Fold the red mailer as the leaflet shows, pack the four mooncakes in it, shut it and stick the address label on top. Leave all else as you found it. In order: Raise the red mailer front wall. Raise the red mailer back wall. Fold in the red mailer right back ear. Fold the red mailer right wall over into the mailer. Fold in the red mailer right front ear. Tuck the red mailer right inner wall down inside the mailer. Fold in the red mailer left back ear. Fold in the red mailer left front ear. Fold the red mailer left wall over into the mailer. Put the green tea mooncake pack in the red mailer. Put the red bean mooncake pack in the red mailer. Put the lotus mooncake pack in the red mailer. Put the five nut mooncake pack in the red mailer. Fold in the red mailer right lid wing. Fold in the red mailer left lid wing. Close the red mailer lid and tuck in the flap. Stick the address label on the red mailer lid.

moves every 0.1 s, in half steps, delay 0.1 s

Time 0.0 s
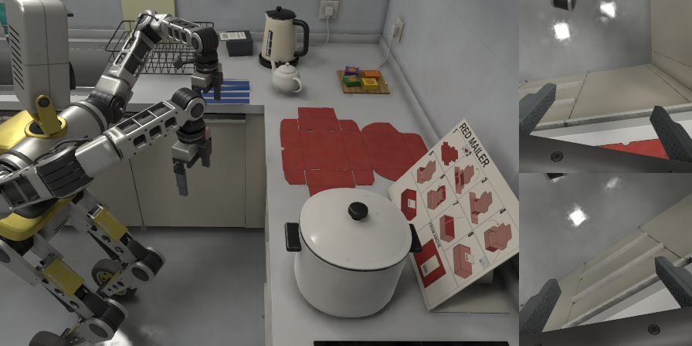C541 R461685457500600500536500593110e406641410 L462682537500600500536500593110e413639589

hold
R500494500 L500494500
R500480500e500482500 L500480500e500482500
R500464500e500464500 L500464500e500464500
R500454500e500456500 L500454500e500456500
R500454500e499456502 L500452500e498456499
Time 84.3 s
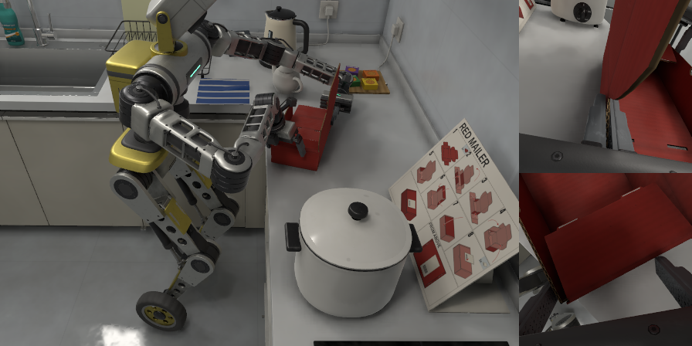C541 R523710523531591526584486448110e485662439 L562712566469524408405499531002e511675626

R506492517490486503500
R508494519490486503500
R508494521492486503500
R508494523492484503500e519482530
R507494525492484503500e519480530
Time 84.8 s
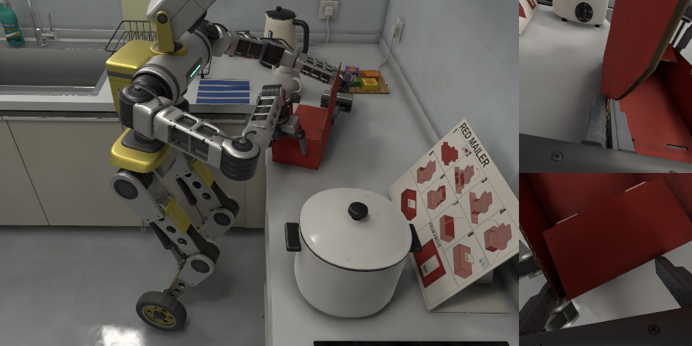C541 R524709524524596515587486453110e490658445 L563712567470524408405499531002e512675626

R509494529494484503500
R509496529496482504500
R511496531495480506500
R510498535495480506500
R510502541495480506500
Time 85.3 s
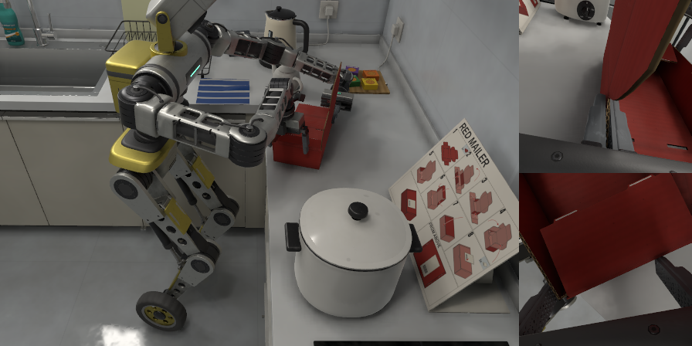C541 R524709524515599503589488457110e494654453 L564712568471526408405499530002e512675627

R511504543495478508500 L481510468
R513504550501476510500
R514512554508476515500
R512528556512474515500
R500502498500500498500 L500502496500502500500
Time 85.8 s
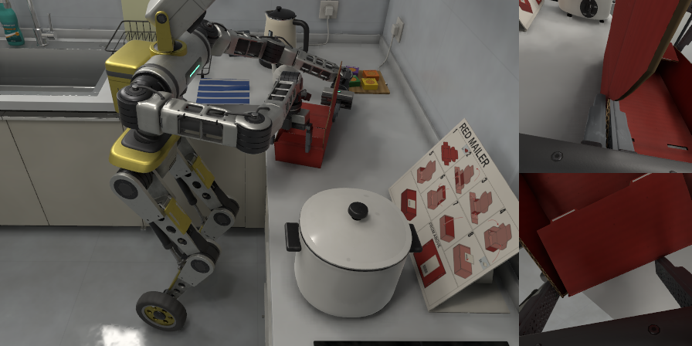C541 R526709526505600492590493457110e497652463 L564712571473528408404500528003e511674627

hold
R500504496504490500500 L499502494500500500500
hold
hold
hold
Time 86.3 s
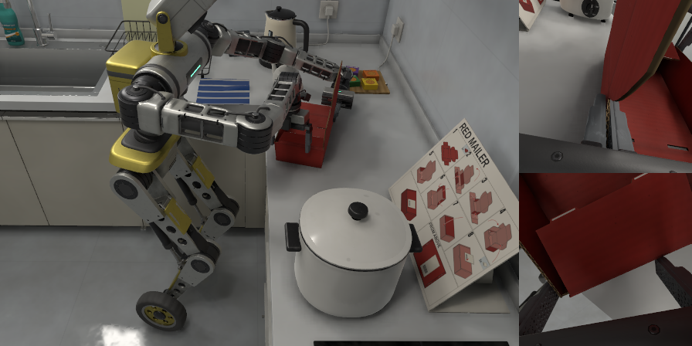C541 R526709526507599492590490457110e497652462 L565712571473528408404500528002e511674628

hold
R504500500504498500500 L496504496498502502500
R508502499510498499500 L496506496
R512504499512498499500 L496508496
R512504499510498501500 L494510495498504504500
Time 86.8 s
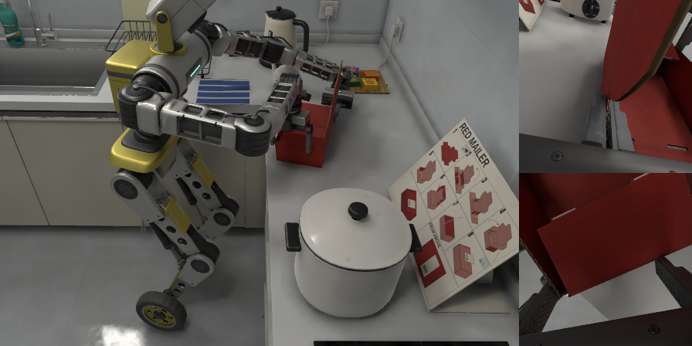C541 R526709526507600497590492458110e497652460 L565712571474527407404500527002e511674627

R514502502510498499500 L494512495
R512504501512498499500
R510504499512492497500
R506506497510486497500
R502506496508484497500
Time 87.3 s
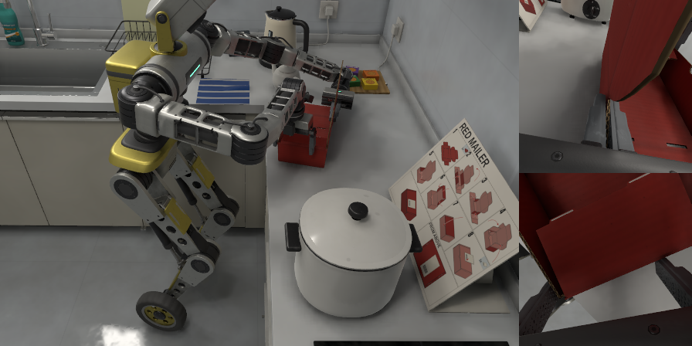C541 R528710525509599507592495461110e495654455 L565712571474527407404499527003e512674627

R502506496508482497500
R500506496508480497500
R498506496506478497500
R496506496504478496500
R498506498502482496500
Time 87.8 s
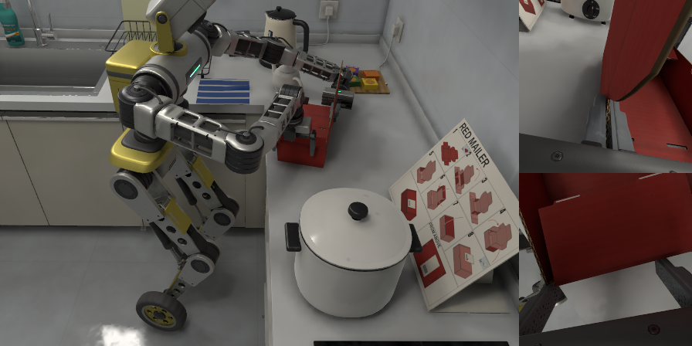C541 R528711523510598515597493476110e492656450 L565712571473526407404499528002e512675627

R498502498502490498500
hold
hold
hold
R502498504500502500460
R503494508500504500460 L495512493504502500500
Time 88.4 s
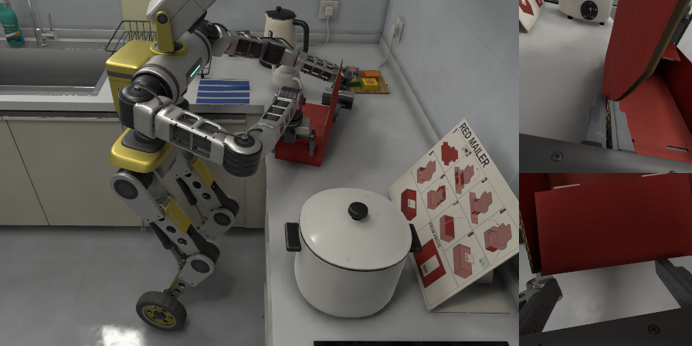C541 R528711522511598517598492482110e491657448 L565712571473526407404499528002e512675626

R503496506500502500460 L495514493
R502498504500502500475
R502496502499506494500
R502490500495512487500
R500488500492514479500
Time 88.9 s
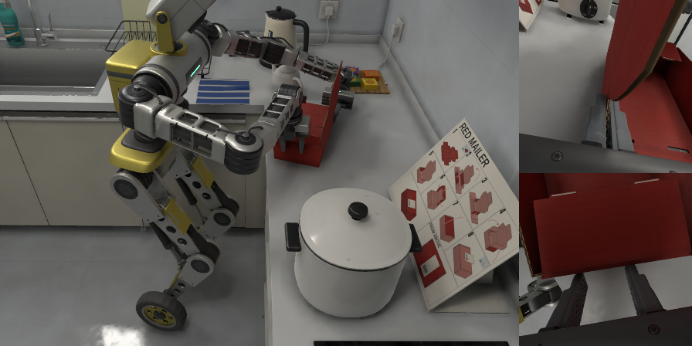C541 R528710523513598515597490478045e492656449 L565712571472527408404499529002e512674626

R500490500491512473500
R500490500491510469500
R500490500490506467500
R500490500490506467500
R500490500490504467500
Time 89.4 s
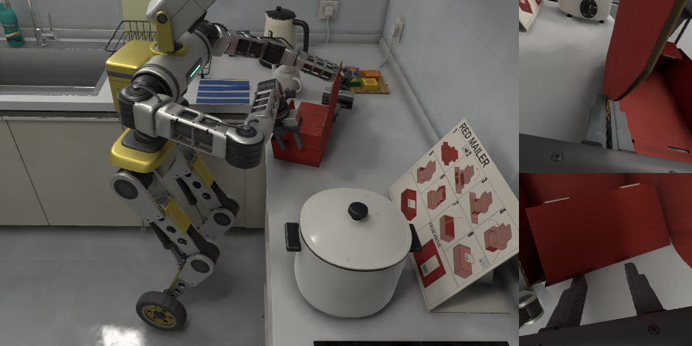C541 R527707523539592505588464470045e493652450 L565712571472527408404499529002e512674626

R500492502491494473500
R502494504492484479500
R504498504494474485500
R505500507495468489500
R505502507495464493500
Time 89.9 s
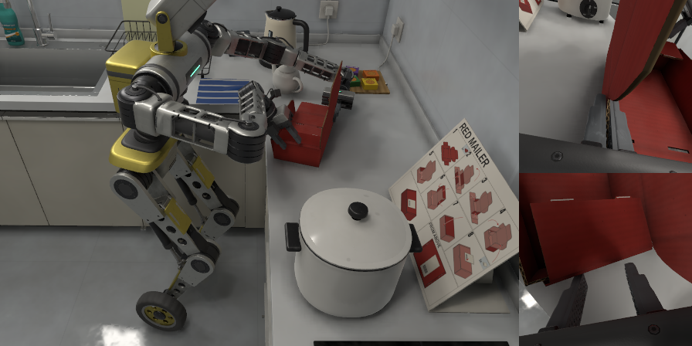C541 R527704524560580503579441482045e493650450 L565712571472527408404499529002e512674626

R505502507497464494500
R505502507497464494500
R503500506495464493500
R503500508494464495500
R505502507494466497500
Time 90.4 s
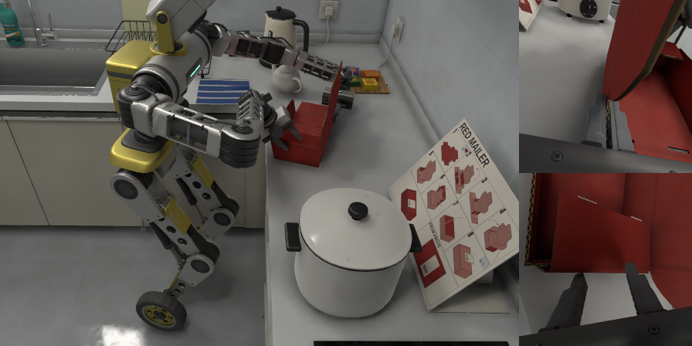C541 R528704525561576521576436512045e489648443 L565712571472527408404499529002e512674626

R507504507494466501500
R507504507494464503500
R507504507493464505500e494474495
R507504507493466505500e498470502
R507506507493466505500
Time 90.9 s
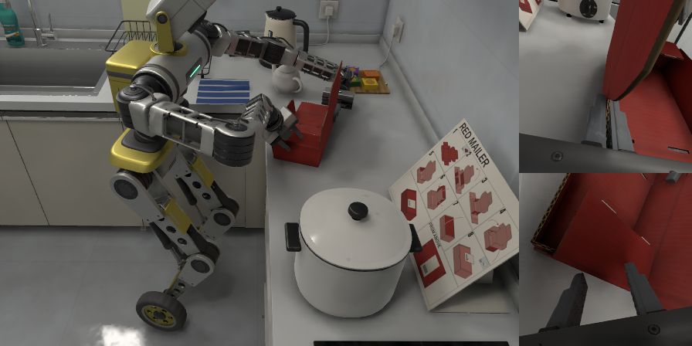C541 R529705527551579535568438540045e487643440 L565712571472527408404499529002e512674626

R505506507493464505500
R505504507491464505500
R505504507491464505500
R505508507489466505500
R505510507485468506500
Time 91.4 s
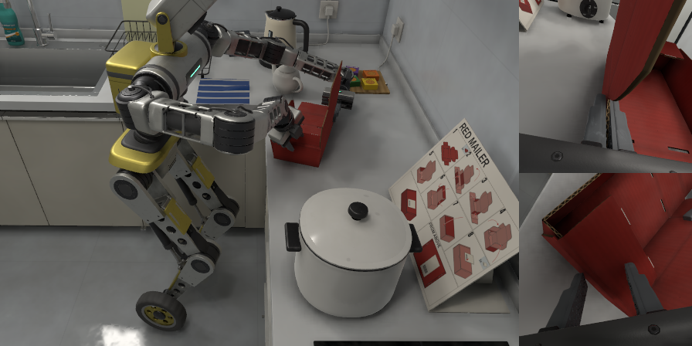C541 R531706529533584544553445565045e487637441 L565712571472527408404499529002e512675626

R503510506481468508500
R503510506481468508500
R504510504483468508500
R506510505481470508500
R504516502477478510500 L496514496500500502500
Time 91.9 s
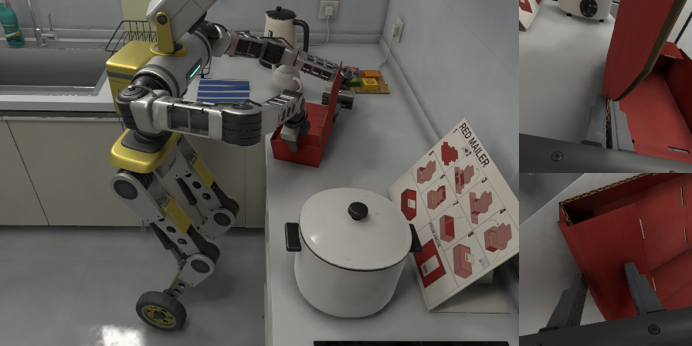C541 R531708530514592537533460586045e491637449 L565712571472528408404499529002e512675627

R502518502471486509500
R500522500469492509500
R500526498467498509500
R499536494471500507500
R497548488475500505500
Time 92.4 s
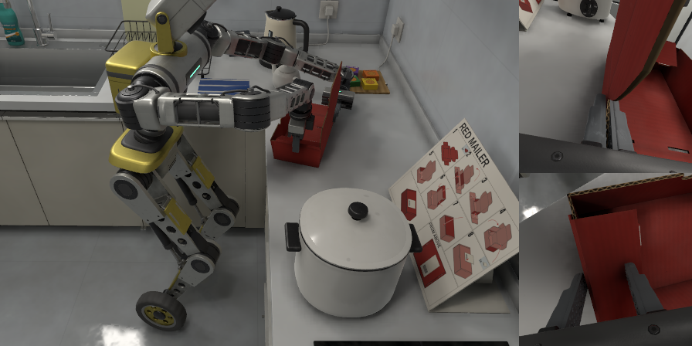C541 R532710531503599514524486596045e497636463 L565712571472528408404499529002e512675626

R496562483481500506500
R494574479e508524519
R494574479487502505500e506526515
R506504501500500502500 L504504500500500502500
R504502498
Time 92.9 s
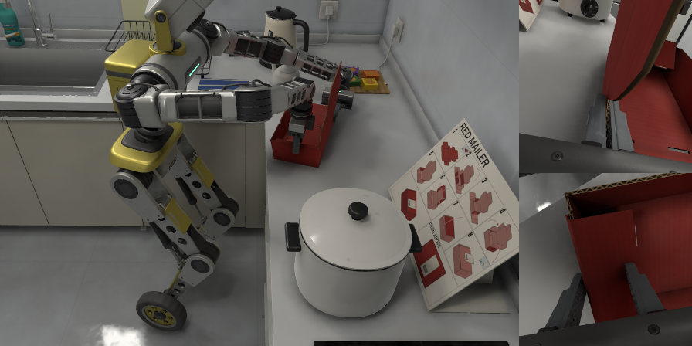C541 R532712530502600508524492597046e498635467 L565712571473528408404500528002e512674626

R504508498496500500500
L500504498
hold
R498508498496500500524
R492506495496506498500 L500506498
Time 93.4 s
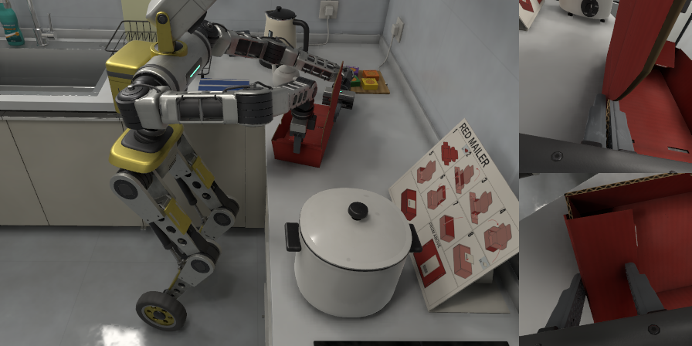C541 R533711530501600509524491597046e497636466 L565712571472528408404499528002e512674626

R483502490498516498500 L498508498
R477496491500522496500 L498512500498498500500
R470496495502526496500e492472485 L498514500
R466498502502530498500
R463502508502532498500
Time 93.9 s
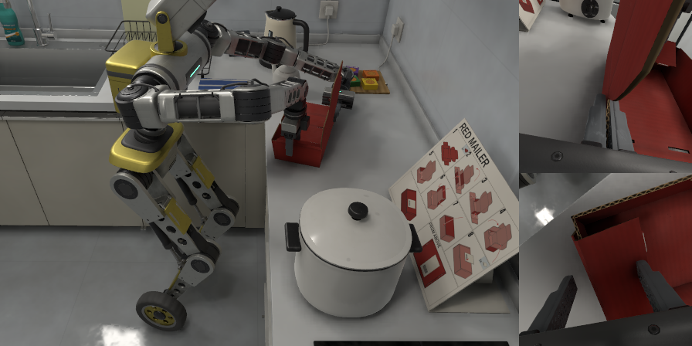C541 R528711529505599509538489592070e496631463 L565712571473527408404500528002e512674626

R464504512502534498500
R470502513502534500500
R478504514502534500500 L498514500498498502500
R480504514502534500500
R483504512500534500500
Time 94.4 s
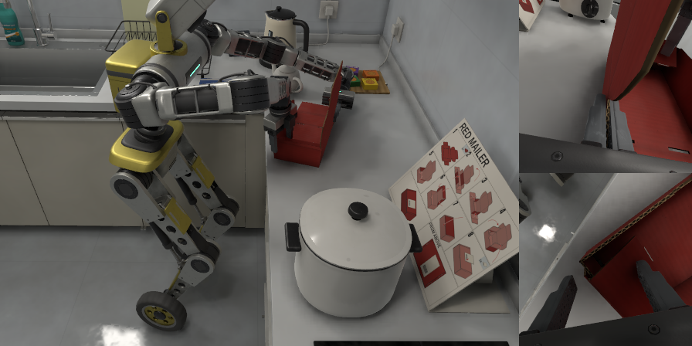C541 R519711532511599509565486575070e495626464 L565712571473527408404500528002e512674626

R483504512500536500500
R487504513500536500500
R493502511500534500500
R497502512500534500500
R499504512500534502500e501492526
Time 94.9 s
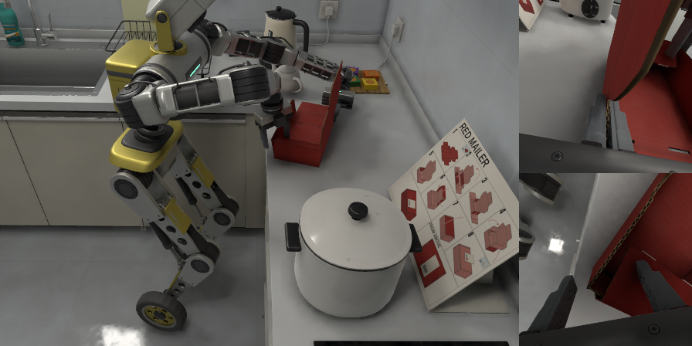C541 R515711536515599506586484549070e495623469 L565712571473527408404500528002e512674626

R501504512500536502500
R501504512500536500500
R505504511500532500500
R507502509500528502500
R516502504500522502500
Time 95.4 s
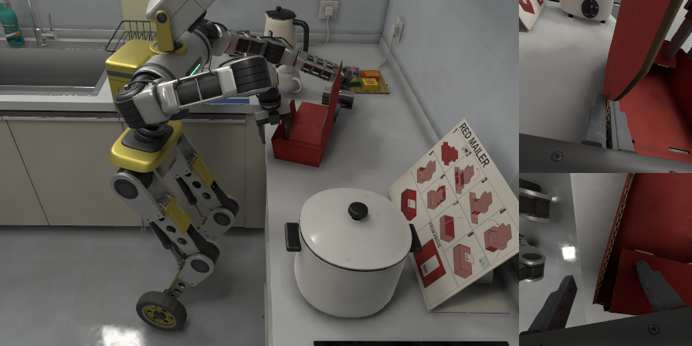C541 R515711539516599501597484519070e495621476 L565712571473527408404500528002e512674626

R526502499500516502500
R532504497502512502500
R532502497502512502500
R533502495500512502500
R533502495500510502500
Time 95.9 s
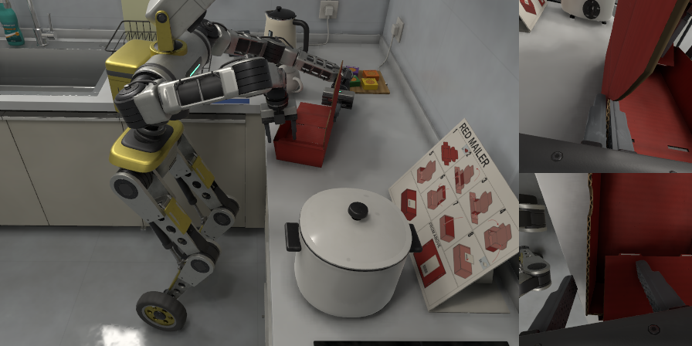C541 R521711539515599499599485503070e496623477 L565712571474527407404500527002e512674626

R523502496500506500500
R512502499
hold
R506502501500500500500
hold
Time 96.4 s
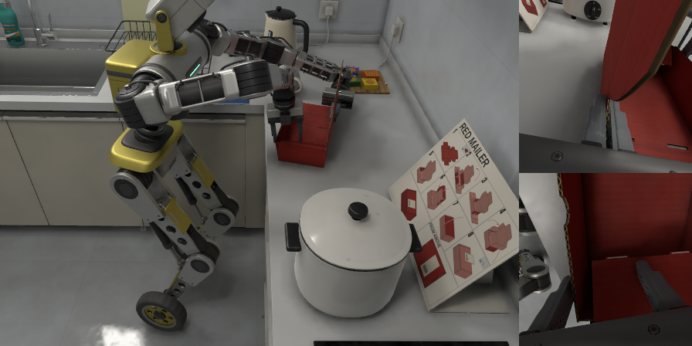C541 R525711538514599498599486498070e496625478 L566712571475526407403500526002e511674627

R504502502
R489498505
R473496509
R463494508500496500500
R467494505500490500500
R478496498500480498500
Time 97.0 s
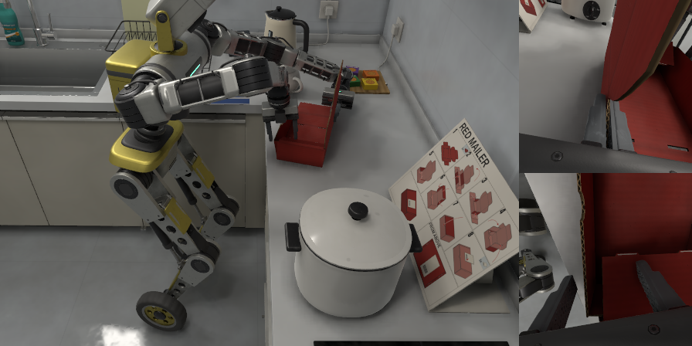C541 R520710539515599498599485499070e496623478 L565712571474526407404500527002e512674626

R489498491500472496500
R493500487500470496500
R496500485500468498500
R497500488500468498500
R501502490500468500500e496498481
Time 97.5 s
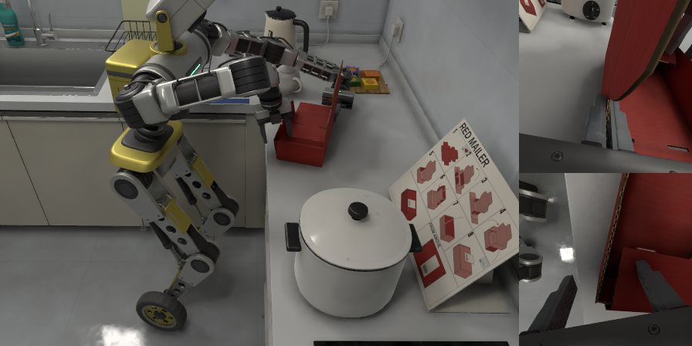C541 R516709537518598503595482523070e495621473 L565712571474526407404500527002e512674626

R503504492500468500500
R505504494500470500500
R504504496500476502500
R504502498500482502500
R504502500500490502500
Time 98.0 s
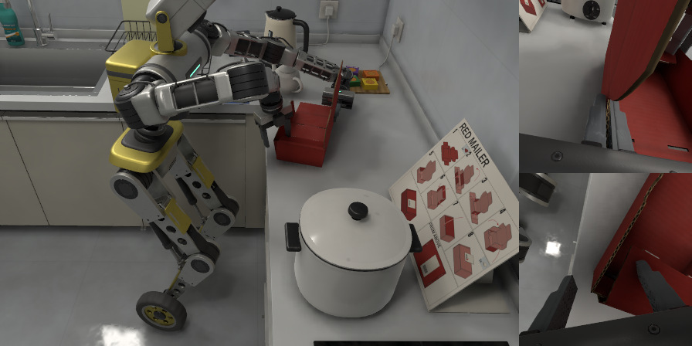C541 R516709535517598508585481549070e494621468 L565712571474526407404500527002e512674626

R502502500
hold
hold
hold
R510502499500498500484
R520502498502498500500
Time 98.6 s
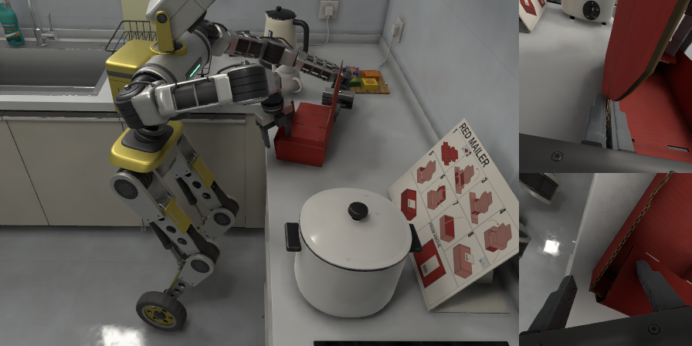C541 R517709535516598509583481553070e494622467 L565712571474526407404500527002e512675626

R522502500
R520502504
R522502504
R524500503
R522502502
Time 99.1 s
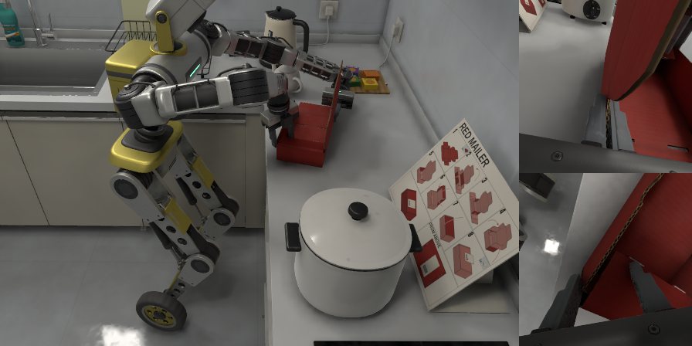C541 R521709534515598509582482554055e495624467 L566712571474527407404500527002e512674626

R524502503
hold
hold
R513500507
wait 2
R511504507500502502500
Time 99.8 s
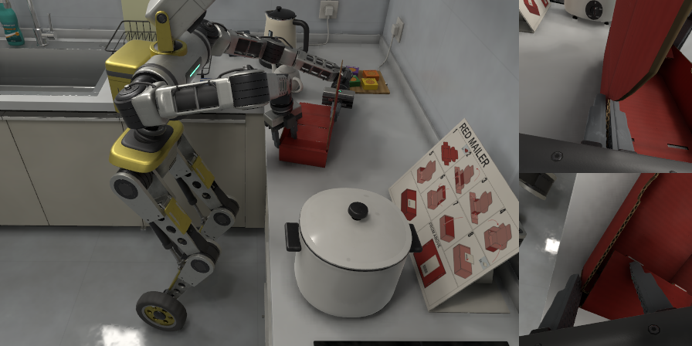C541 R523709533515599509582483554056e495625467 L566712571476527407403501525002e511674627

R511506507497502506500
R509510507495500508500
R509510507495500510500
R507512507495502512500
R507512507495502512500
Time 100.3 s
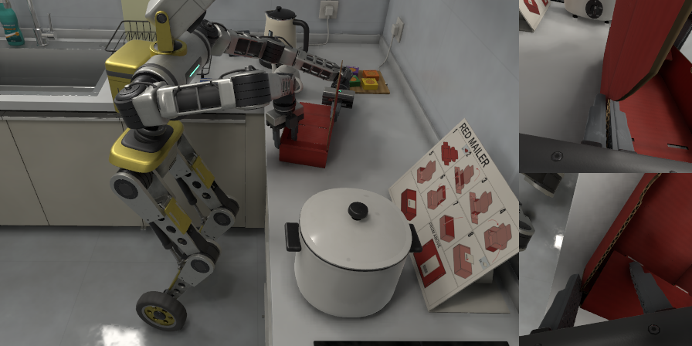C541 R523710533508600504583491555055e496627469 L566712571476528407403501525002e511674627

R507512507
hold
hold
R508514505497500508500
R506514505492500515500
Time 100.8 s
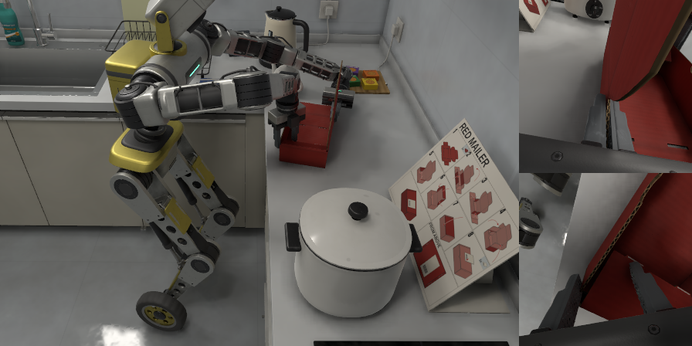C541 R523711533504600501584496555056e497628471 L566712571476528407403501525002e511674627

R504516504490502517500
R504516504488502519500
R502516502488502519500
R502516502490500519500
R502514502492500515500
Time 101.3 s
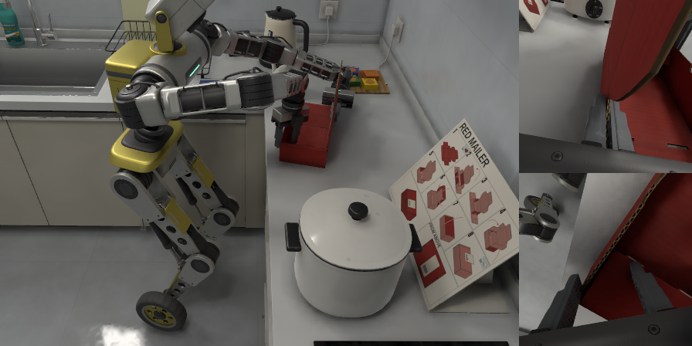C541 R523711533490599492583512554057e498632477 L566712571476528407403501525002e511674627

hold
hold
R504514500495508508500
R504514500493516511500
R506514499491522513507
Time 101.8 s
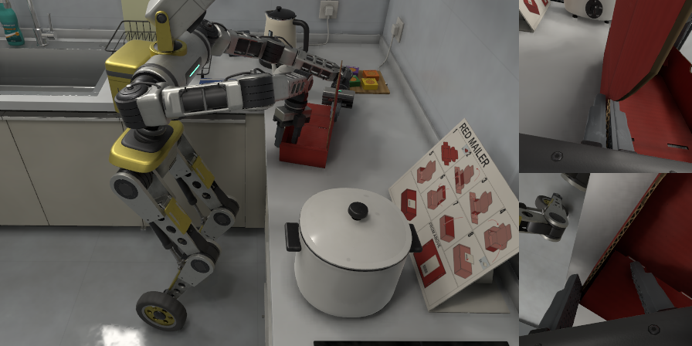C541 R523712533484598490583519552058e499634479 L566712571476528407403501525002e511674627

R506514497491526513500
R507508495493524511500
R507506495495522510500
R506506499497514506500
hold
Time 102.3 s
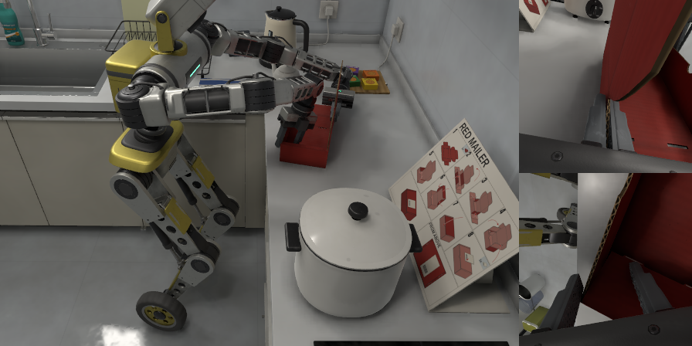C541 R523713532470595488589532533055e499639483 L566712571476528407403500525002e511674627

hold
R502506500505498488500
R500510498509496477500
R498510498511494471500e494462463
R494510497511492471500e492462465
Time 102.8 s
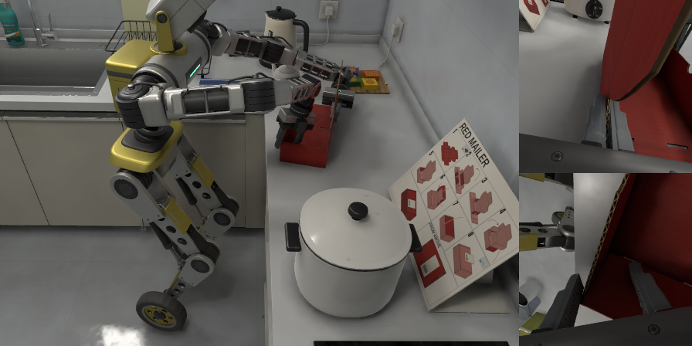C541 R523714532477597491591524533055e499636479 L566712571476527407403500525002e511674627

R497508494508484479500
R501506494507476487500
R503504494505472492500
R503502492502470496500
R505502492502468496500
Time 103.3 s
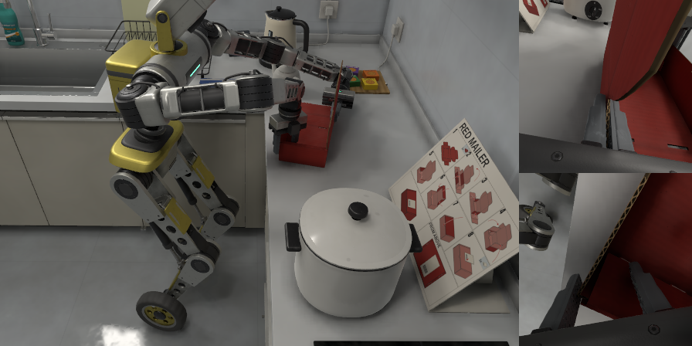C541 R522716530496600498586505550055e498631472 L566712571475526407403500526002e512674627

R505504492502468496500
R505504492502468496500
R505504492502468498500
R509504493502468500500
R513506491500468500500
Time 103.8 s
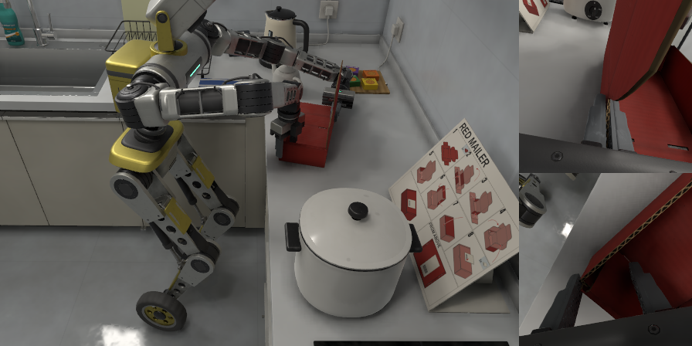C541 R523716528500600499567500574055e497632468 L566712571475526407403500526002e512674627

R515506492500468500500
R515506494500468500500
R517504494500470500500
R519504494498470500500
R523508494498470500500
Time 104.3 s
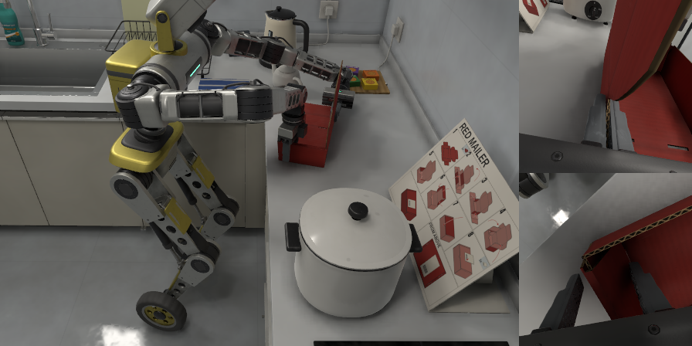C541 R527717526500600500541500591055e497634467 L566712571475526407403500526002e512674627

R529512495500474500500
R533516495500484500500
R533516495500492500500
R523510496
hold
